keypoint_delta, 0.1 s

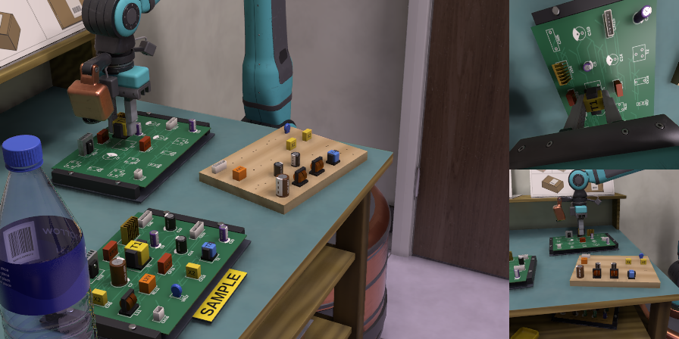R -261 673 1463, 0 100 0, 92 0 -39, 29. Camera 1582, -1 46 89, 100 2 0

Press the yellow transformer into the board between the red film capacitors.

R500509500526500489473500512
